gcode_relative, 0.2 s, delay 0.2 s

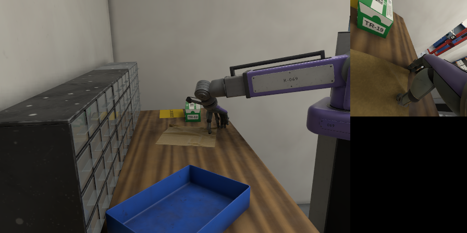R 96 -524 16, -2 2 -100, -100 -9 2, 76, tips 15 2 122, 21 93 122, 4 93 123, -12 94 120, -28 93 103. Camera 1093 163 423, -70 -66 -28, -68 73 -3

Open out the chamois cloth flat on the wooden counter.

G91 G1 X-2.7 Y-0.1 Z10.4 A0.0 B0.0 C0.0 S74.9
M100 (thumb) -0.1 -2.9 -0.3
